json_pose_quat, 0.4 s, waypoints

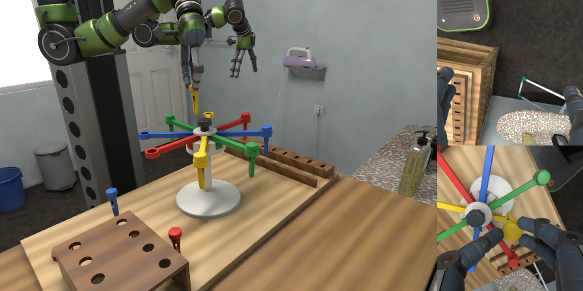R 435 -124 315, -2 0 -100, -76 65 2, 16, tips 0 -16 144, 12 17 147, -12 17 146. L 330 382 260, 0 0 -100, 17 99 0, 126, tips 0 75 145, 12 -74 147, -12 -74 147. Base. Camera 836 -678 449, -48 78 -41, 86 51 -3
{"right": {"position": [0.435, -0.124, 0.315], "rotation": [0.011, 0.416, -0.909, -0.006], "gripper": 0.016, "thumb": [0.000, -0.016, 0.144], "index": [0.012, 0.017, 0.147], "middle": [-0.012, 0.017, 0.146]}, "left": {"position": [0.330, 0.382, 0.260], "rotation": [0.001, 0.084, 0.996, -0.001], "gripper": 0.126, "thumb": [0.000, 0.075, 0.145], "index": [0.012, -0.074, 0.147], "middle": [-0.012, -0.074, 0.147]}, "base": [0.000, 0.000, 0.000]}

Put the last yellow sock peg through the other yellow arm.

{"right": {"position": [0.421, -0.038, 0.300], "rotation": [0.014, 0.540, -0.841, -0.009], "gripper": 0.002, "thumb": [0.000, -0.011, 0.142], "index": [0.012, 0.011, 0.145], "middle": [-0.012, 0.014, 0.144]}, "left": {"rotation": [0.002, 0.084, 0.996, -0.001]}}
